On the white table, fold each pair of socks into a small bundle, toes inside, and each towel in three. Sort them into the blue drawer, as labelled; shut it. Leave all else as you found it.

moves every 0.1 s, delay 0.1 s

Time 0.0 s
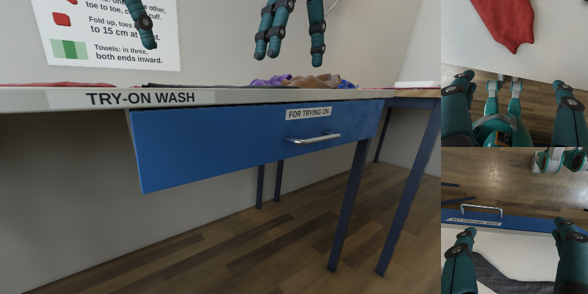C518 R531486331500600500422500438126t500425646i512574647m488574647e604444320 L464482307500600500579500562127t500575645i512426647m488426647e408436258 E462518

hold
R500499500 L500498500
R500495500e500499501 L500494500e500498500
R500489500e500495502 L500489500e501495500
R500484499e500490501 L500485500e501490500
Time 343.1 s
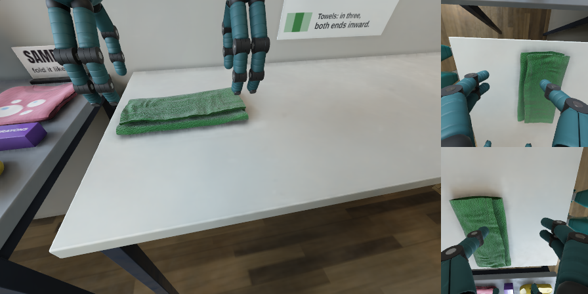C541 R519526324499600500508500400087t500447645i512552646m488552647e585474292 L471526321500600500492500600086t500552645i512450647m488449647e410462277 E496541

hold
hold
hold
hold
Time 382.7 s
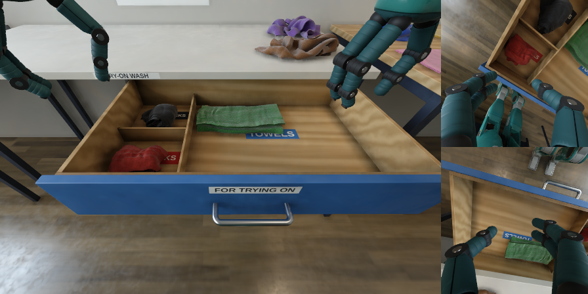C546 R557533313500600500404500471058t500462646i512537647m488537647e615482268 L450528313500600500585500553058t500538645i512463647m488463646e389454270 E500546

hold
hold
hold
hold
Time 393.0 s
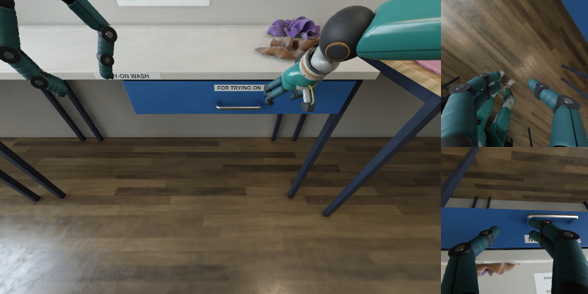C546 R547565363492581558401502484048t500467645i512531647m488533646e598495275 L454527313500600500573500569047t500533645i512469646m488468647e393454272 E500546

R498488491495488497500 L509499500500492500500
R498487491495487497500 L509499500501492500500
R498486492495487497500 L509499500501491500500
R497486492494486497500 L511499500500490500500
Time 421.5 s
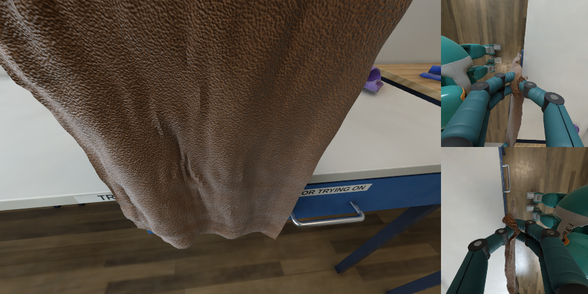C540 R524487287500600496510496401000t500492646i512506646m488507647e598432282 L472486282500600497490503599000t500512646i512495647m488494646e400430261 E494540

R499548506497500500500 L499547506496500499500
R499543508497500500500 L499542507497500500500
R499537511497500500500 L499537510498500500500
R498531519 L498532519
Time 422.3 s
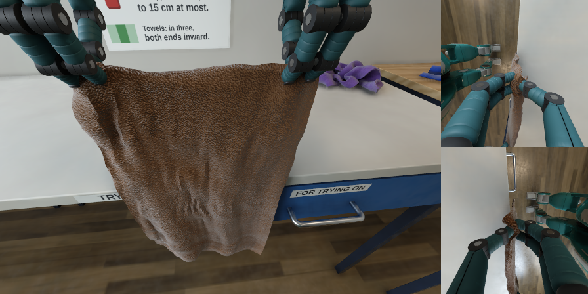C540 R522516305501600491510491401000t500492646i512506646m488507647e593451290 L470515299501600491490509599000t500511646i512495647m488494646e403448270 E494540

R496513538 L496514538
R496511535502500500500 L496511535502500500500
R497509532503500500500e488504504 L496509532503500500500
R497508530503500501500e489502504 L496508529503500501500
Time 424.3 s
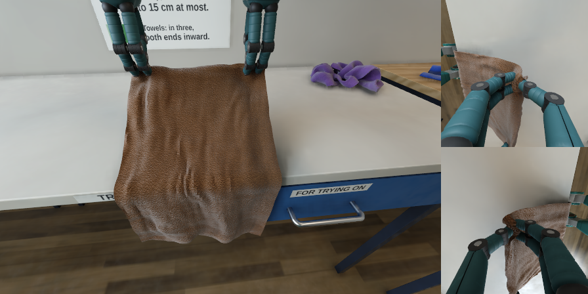C540 R518525343500600500511500401000t500492646i512506646m488507647e575459296 L466524338500600500490500599000t500512646i512495647m488494646e420457279 E494540

hold
hold
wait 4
R500499508502500501500 L499500508503500501500
R499499516505500501500 L498499516506500501500
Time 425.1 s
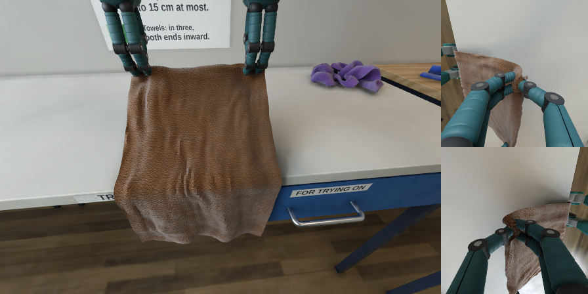C540 R518525343500600500511500401000t500492646i512506646m488507647e574460296 L466524338500600501490499599000t500512646i512495647m488494646e420457279 E494540

R498500521507500501500 L498499521507500501500
R497499523509500501500 L497499523508500501500
R497499527510501501500e492497500 L497499527510500501500
R497498530511501501500 L497498530511500501500
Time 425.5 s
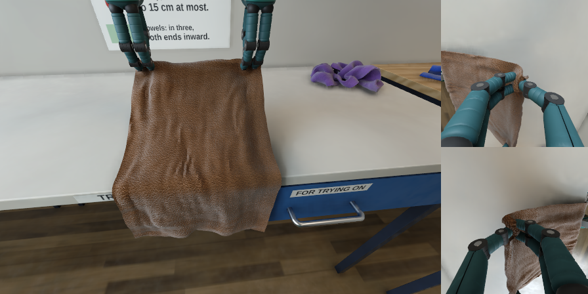C540 R517525355498599513510513401000t500492646i512506646m488507647e571460296 L465524349498599514490486599000t500512646i512495647m488494646e423458280 E494540

R497498533512500501500 L496499533512500501500
R496500534512500501500 L496500534512500501500
R497500534512500501500 L496499533512500501500
R497499532512500502500 L496498532512500501500
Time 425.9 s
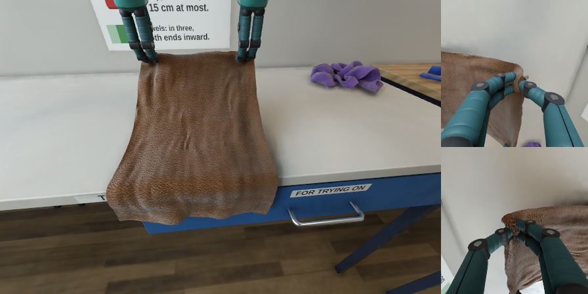C540 R516524370497595530510530405000t500492646i512506646m488507647e566461296 L464523364497595530490469595000t500512646i512495646m488495646e428460281 E494540

R497499528511500501500 L497499528511500502500
R498499525510500501500 L497500525510500502500
R498499522508501501500 L497499522508500501500
R499499518507501501500 L498500518507500500500
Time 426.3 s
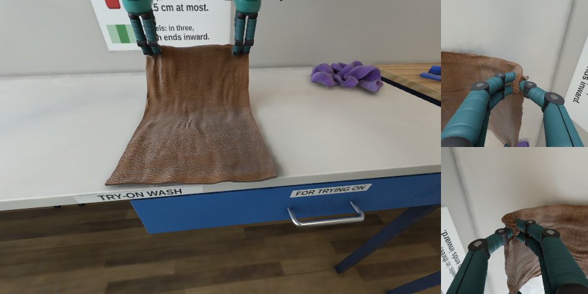C540 R515523380495591542509542410000t500492646i512506646m488507647e561464296 L462523375495590543491457590000t500512646i512495646m488495645e433462283 E494540

R499500511 L499500510
R500500504
hold
hold
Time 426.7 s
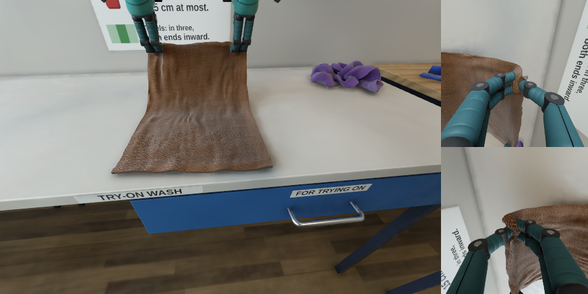C540 R514523384495589546508547412000t500492646i512506646m488507647e560464296 L462523378495588547491453588000t500512646i512495646m488495645e435463283 E494540

hold
hold
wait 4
R501500495 L500500497
R501500489501501500500 L500500493500501500500
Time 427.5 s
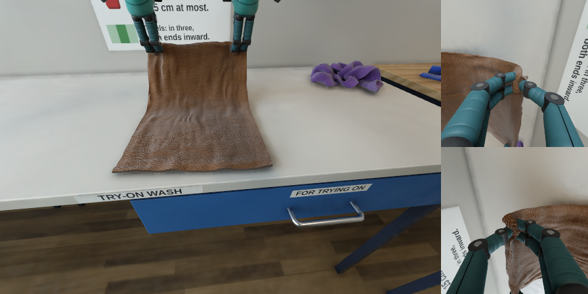C540 R514523383495589546508547412000t500492646i512506646m488507647e561464296 L462523378495588547491453588000t500512646i512495646m488495645e434463283 E494540

R501501486e517492500 L500500490
R501501485500501500500 L500501489501502501500
R501501484500502500500 L501502488
R501503483 L501503487500501500500
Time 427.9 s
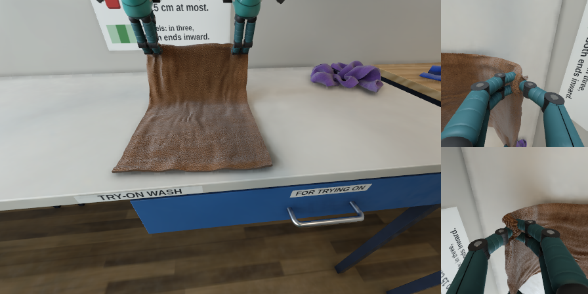C540 R515524376496588547506547412000t500492646i512506646m488507647e568461296 L463523373496588548494452588000t500512646i512495646m488495645e427461281 E494540

R502505483502501500500 L501505486501501500500
R502508482503500500500 L500508484503501500500
R501512480503500500500 L500512483503500500500
R501515480503500500500 L501515483503500500500e486499495
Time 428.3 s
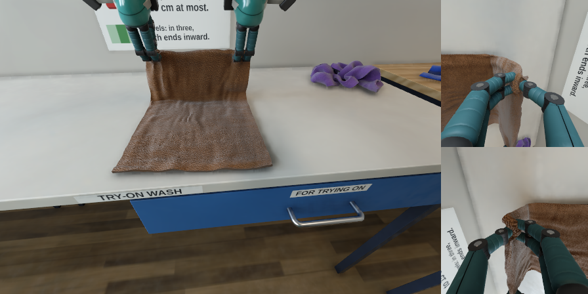C540 R515527369496586550506551414000t500492646i512506646m488507647e575461295 L463527367496586550494450586000t500512646i512495646m488495645e420460279 E494540

R501517481504500500500 L501517483504500500500e487500496
R501517482504500500500 L501517484504500500500
R501518483503500500500 L500518484503500500500
R501517484503500500500 L500517485503500500500
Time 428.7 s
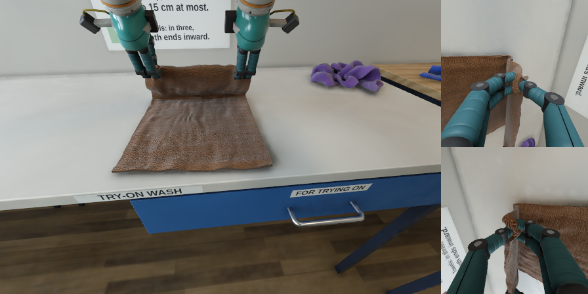C540 R515534361496583555506555417000t500492646i512506646m488507646e580463295 L463534360496583555494445583000t500512646i512495646m488495645e414461277 E494540

R501519485503500500500 L500518486503500500500
R501518487503500501500 L501517488503500500500
R501516488503500501500 L500516489503500501500
R501515489502500500500 L500515490503500501500
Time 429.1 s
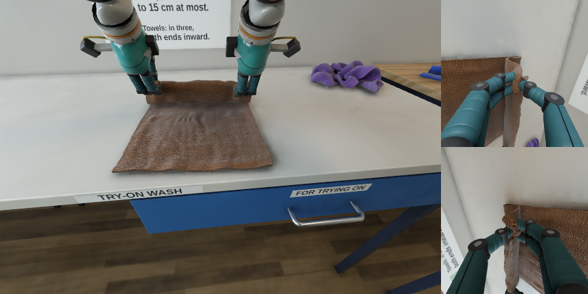C540 R516542355495581559506559419000t500492646i512506646m488507646e582468294 L463541354496581559495441581000t500512646i512495646m488495645e412465276 E494540

R501514491502501500500 L500513491502500500500
R501512492502501500500 L500512492501500500500
R500511492502500500500 L500511493502500500500
R500510493 L500511494
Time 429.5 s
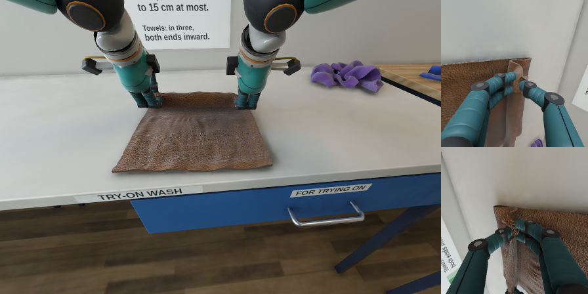C540 R516548351496579561505561421000t500492646i512506646m488507646e583471294 L464547350496579561495439579000t500512646i512495646m488495645e410469275 E494540

R500507496501500500500 L500507496e500502500
Le501498500
hold
hold
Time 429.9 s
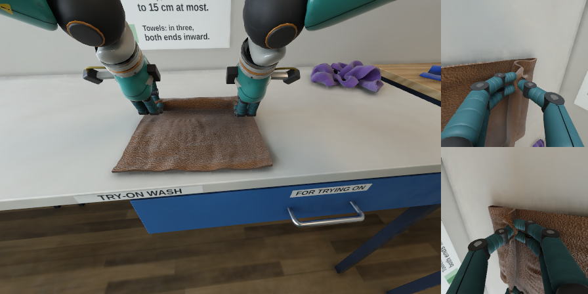C540 R516549350496578562505562422000t500492646i512506646m488507646e583473293 L464548349496579562495438579000t500512646i512495646m488495645e410469275 E494540

hold
hold
R501499498 L500500498
R501499495 L500500495
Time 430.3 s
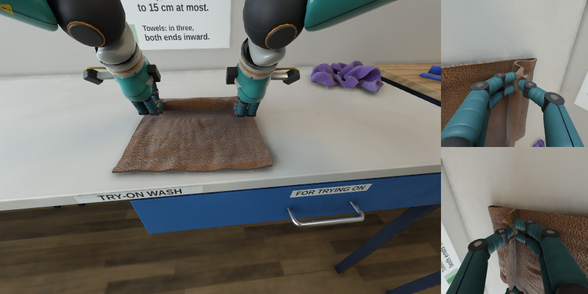C540 R516549350496578562506562422000t500492646i512506646m488507646e583473293 L464549349496579561495438579000t500512646i512495646m488495645e410469275 E494540

R501500494 L500500493
R501501494499500500500 L500500492500499500500
R501501494 L500501493
R501500494 L501501494
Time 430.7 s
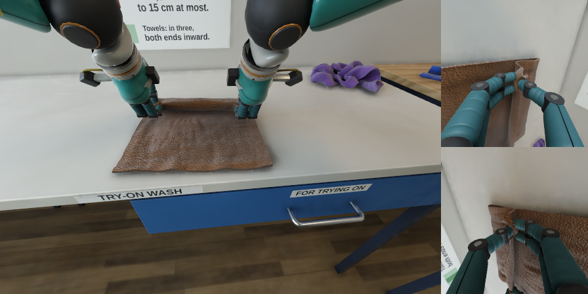C540 R516550347495579561506561421000t500492646i512506646m488507646e584473293 L464549346495579561494438579000t500512646i512495646m488495645e409469274 E494540

hold
L500500499
hold
R500500500
Rt500525485i500483491 Lt500475486m500516492
R500499500499500500500t500516490i500492495m500490494 L500500499499500499500t500484491i500509494m500508495
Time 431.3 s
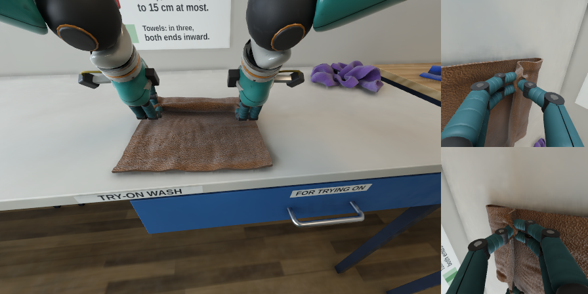C540 R516550346496579561506561421000t500492646i512506646m488507646e584473293 L464549345495579561494438579000t500512646i512495646m488495645e409470274 E494540

R500499500497500500500t500496497i500507499m500506499 L500500499497500499500t500501497i500492499m500492500
R501499499496501499500t500483499i500518500m500518500 L499499499496500500500t500514499i500481500m500481501
R501500498496500499500t500480500i500520501m500520501e497493501 L500499499496500500500t500516501i500479501m500479502
R500500497495500500500t500482501i500517502m500517501 L500500497495500499500t500515501i500482501m500483501
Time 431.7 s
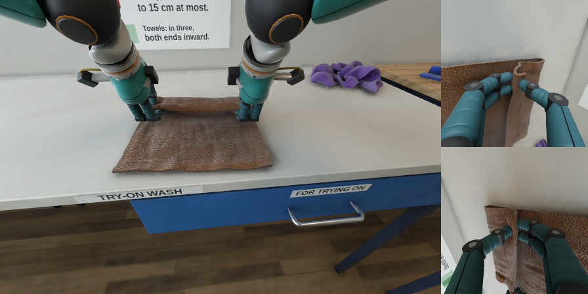C540 R517550345497582557506557418022t500480645i512519646m488519646e583471293 L464549344496582557494443582024t500521645i512481646m488481646e409468274 E494540

R500499497494500500500t500493501i500508501m500508501 L501499496494501499500t500506501i500492501m500492501
R500500495494500500500i500502500m500502500 L500500495494501500500i500498500m500498500
R501500494494500499500 L500500494494500500500
R501500493493500499500t500501500 L500500492493500499500m500501500
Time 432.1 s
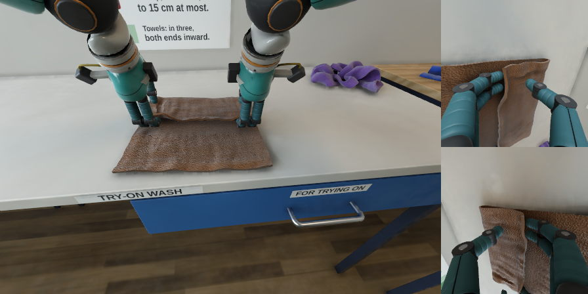C540 R517550343497587550506550413037t500472646i512526646m488527647e583469294 L464549342497587550494450586038t500527646i512473647m488473647e409467274 E494540

R500499492493500500500 L500500490493500499500
R500500491493500500500 L500500488493500500500e500493500
R501500489494500499500 L500500487494500500500e499493500
R501500488494500499500 L501500486494500499500
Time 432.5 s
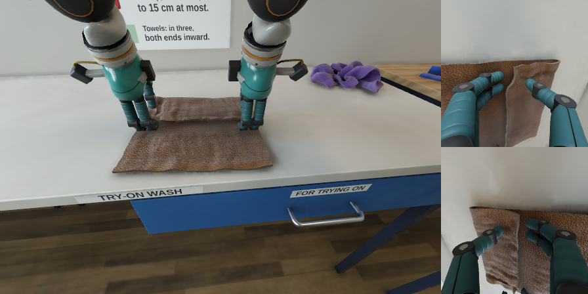C540 R517550339498591541506541409036t500473646i512526646m488527647e583468294 L464549337498591541494459591037t500527646i512474647m488474647e408464274 E494540

R501501487495500500500 L501502484494500499500
R501500487495500500500 L501501485495500500500
R501501487495500500500 L501500486496500500500
R501501490496500500500 L501500488496500500500
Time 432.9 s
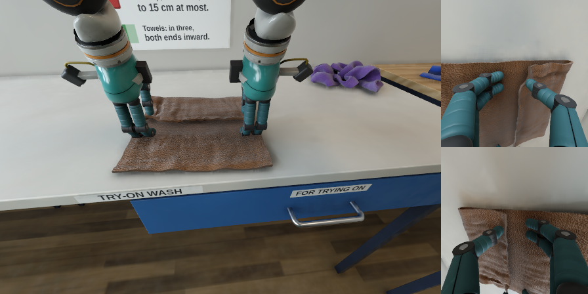C540 R517550333498594534506534406036t500473646i512526646m488527647e585467293 L464549330498594534494466594037t500527646i512474647m488474647e407464274 E494540

R501501491497500499500 L500501489497500500500
R501501494 L500501493498500500500
hold
hold
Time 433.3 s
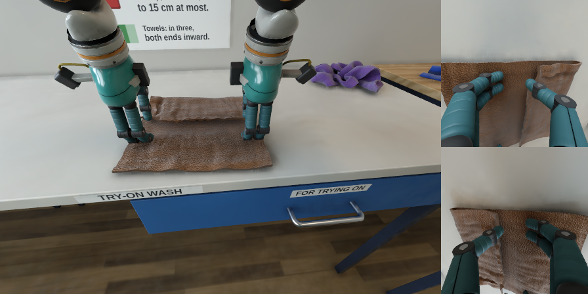C540 R518550331499595531506531405036t500473646i512526646m488527647e585467293 L464550327498595531494469595037t500527646i512474647m488474647e406463273 E494540

hold
hold
R500497495497500500500 L500497494498500500500
R499494489494500500500 L501495488495500500500
R499493485493500500500 L501493484493500499500
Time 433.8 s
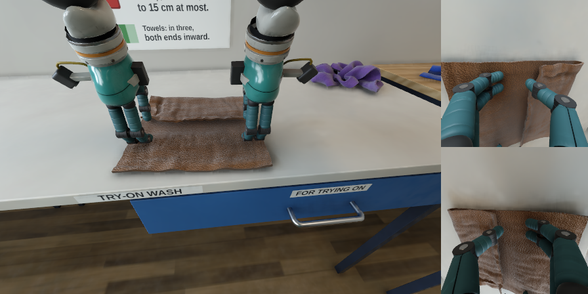C540 R518549328499596527506527404036t500473646i512526646m488527647e585466293 L465548325498596528494472596037t500527646i512474647m488474647e406463273 E494540

R500494482492500500500 L500494481492500499500
R500496479491500500500 L500496478491500500500
R500499475490500500500 L501498474490500500500
R500501472490500499500 L501501472489500499500
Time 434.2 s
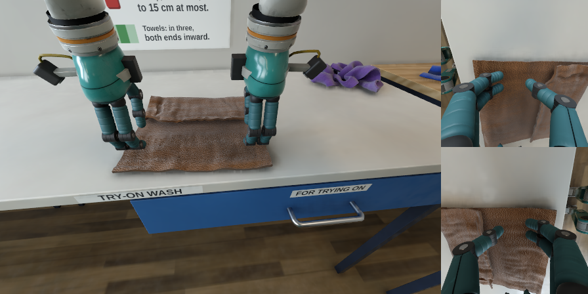C540 R518547319499599515506515401036t500473646i512526646m488527647e586466293 L465547315499599515493485599037t500527646i512474647m488474647e404461272 E494540

R500502471490500499500 L501503471489500499500e497498498
R500503477491500499500 L500504477491500499500
R501505484492500500500 L500504485493500500500
R500509491495500500500 L500509491495500500500
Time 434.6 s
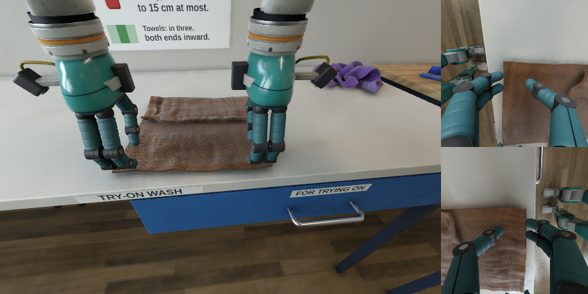C540 R518549308499600500506500400036t500473646i512526646m488527647e587467293 L465549304500600501493499600037t500527646i512474647m488474647e403461271 E494540

R500512496e497504501 L501512495
R500509498 L501509498
hold
R500500500 L500500500
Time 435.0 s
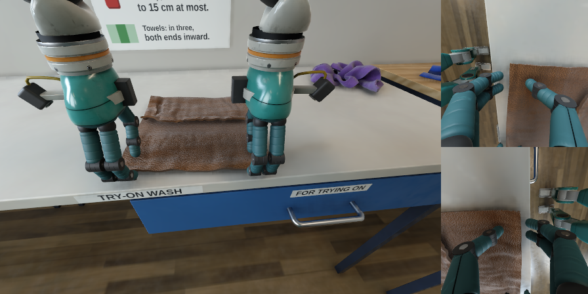C540 R518552307500600500506500400036t500473646i512526646m488527647e586468293 L465551303500600500493500600037t500527646i512474647m488474647e403463272 E494540

hold
R500501500 L500501500
R500502501500499500500 L500502501
R500504502 L500503502
hold
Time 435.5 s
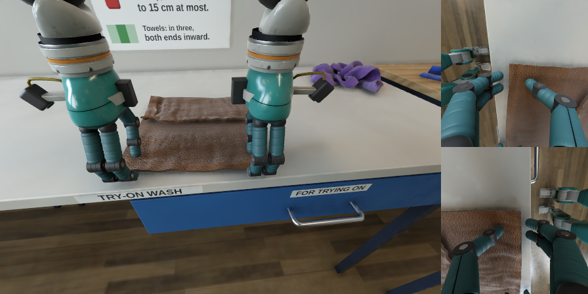C540 R518553308500600500507500400036t500473646i512526646m488527647e586469293 L465552304500600500493500600037t500527646i512474647m488474647e404464272 E494540

L499501501
R500500500
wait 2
R500501500 L500501500
R500502500 L500502500
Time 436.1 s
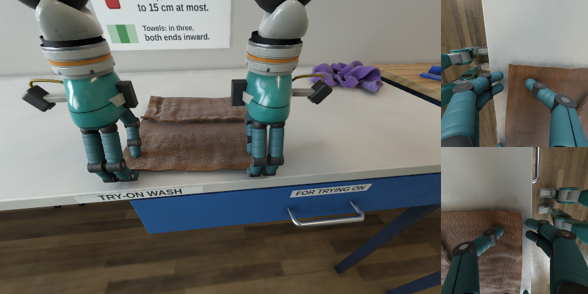C540 R518553308500600500507500400036t500473646i512526646m488527647e586469293 L465553304500600500493500600037t500527646i512474647m488474647e404464272 E494540

R500503500 L500503500
R500503500 L500503500
L500503500
L500503500
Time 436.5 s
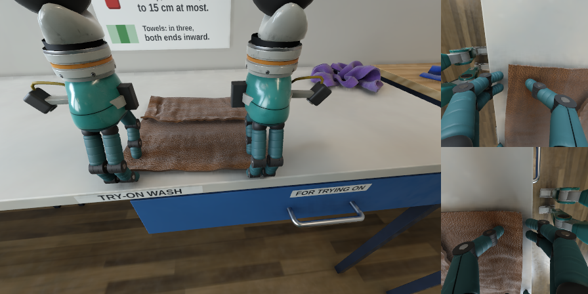C540 R518554308500600500507500400036t500473645i512526646m488527647e586469293 L465553304500600500493500600036t500527645i512474647m488474647e404464272 E494540

Rt500499500
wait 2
R500502500t500504500i500496500m500495500 Lt500496500i500505500m500505500
R500502502 L500502501
R500502503i500496500m500495500 L500502502t500496500i500505500m500505500
R500502502t500503501i500496501m500495500 L500502503t500496500i500505500m500505500
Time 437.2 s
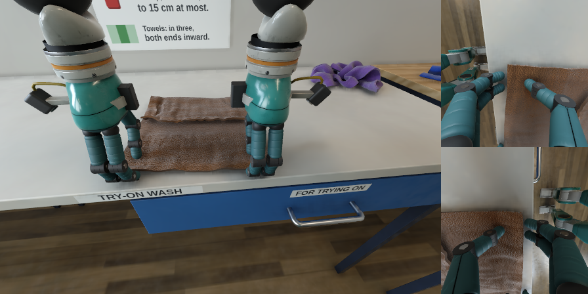C540 R518554309500600501507501400030t500476645i512523646m488523647e586469293 L465553305500600501493499600030t500524645i512477647m488477647e404464272 E494540

R500502502t500503501i500496501m500495500 L500502503t500496500i500505500m500505500
R500502503t500503501i500496500m500495500 L500502503t500496501i500505500m500505500
R500502503t500504501i500494500m500495500 L500502502t500497501i500505500m500505500
R500502503t500504501i500494500m500495500 L500502502t500497501i500505500m500505500
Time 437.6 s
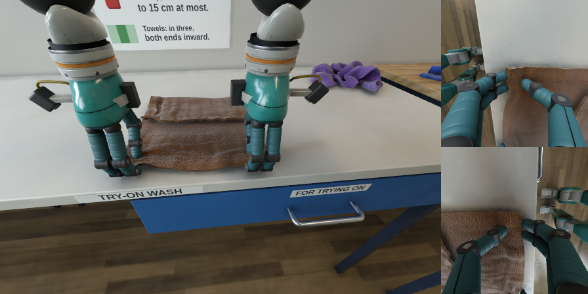C540 R518554310500600501507501400021t500481645i512519647m488518647e585469293 L465553306500600501493500600020t500519645i512483647m488483647e404465272 E494540

R500502503t500504500i500494500m500495500 L500503503t500496500i500505500m500505500
R500502503t500504500i500494500m500495500 L500503503t500496500i500505500m500505500
R500502503t500504500i500494500m500495500 L500502502t500496501i500505500m500506500
R500502503t500504501i500494500m500495500 L500502502t500497501i500505500m500506500
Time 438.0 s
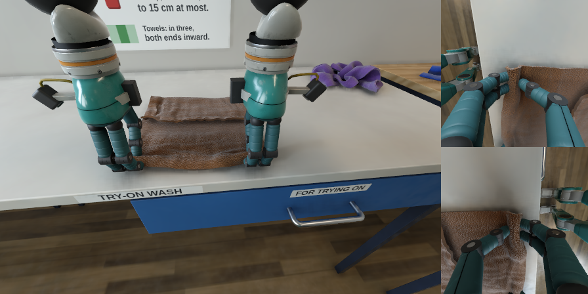C540 R518554312500600500507500400009t500486645i512512647m488512647e585470293 L465553307500600501493499600009t500514645i512488647m488488647e405465273 E494540

R500502502t500503501i500494500m500495500 L500502502t500497501i500505500m500506500
Rt500504501i500494500m500494500 Lt500496501i500506500m500506500
R500503500t500505500i500493499m500494499 L500503500t500495500i500506499m500507499
Rt500501500i500492499m500493499 Lt500499500i500507499m500508499
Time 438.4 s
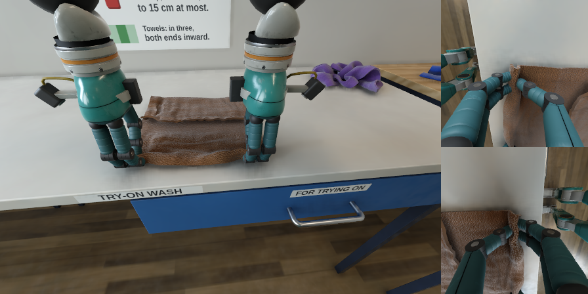C540 R517554313500600501507501400001t500490646i512508648m488508648e585470293 L465553308500600501493499600002t500511646i512491648m488492648e405465273 E494540

R500503499t500500499m500492499 Lt500500499i500509498m500504498
Ri500496498 L500503499t500493497i500508497m500508496
Rt500511496i500490495m500492496 Lt500483492i500513493m500514492
R500502501t500521491i500484492m500486492 Lt500474487i500519489m500521489
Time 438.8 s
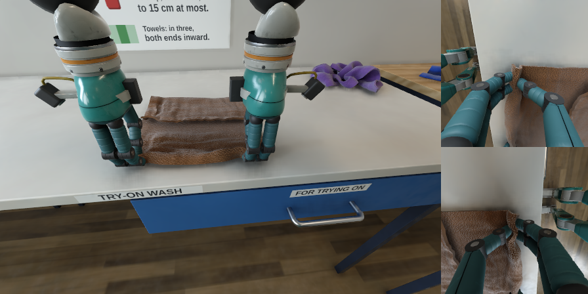C540 R517554312500600500507500400001t500488646i512506648m488505648e585470294 L465553308500600500493500600002t500512646i512494648m488493648e405465273 E494540

Rt500527485i500478488m500481488 Lt500473486i500520489m500522489
Rt500526486 Lt500474486
hold
hold
R500496498 L500497498499500501500
